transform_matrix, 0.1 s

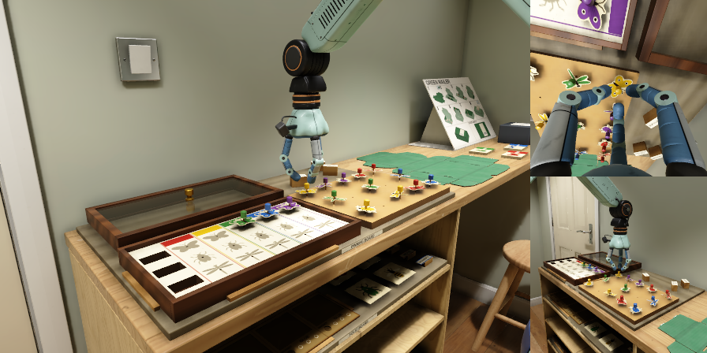R 505 -19 75, -1 0 -100, 94 -33 -1, 26, tips 0 -21 146, 18 10 146, -18 10 147. Base. Camera -35 561 291, 74 -62 -27, -65 -76 -3
matrix: 0.335 0.942 -0.009 0.505 0.942 -0.335 -0.001 -0.019 -0.004 -0.008 -1.000 0.075; gripper: 0.026; thumb: 0.000 -0.021 0.146; index: 0.018 0.010 0.146; middle: -0.018 0.010 0.147
base: 0.000 0.000 0.000

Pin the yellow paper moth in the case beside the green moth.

matrix: 0.335 0.942 -0.009 0.504 0.942 -0.335 0.000 -0.019 -0.004 -0.009 -1.000 0.063; index: 0.019 0.010 0.146
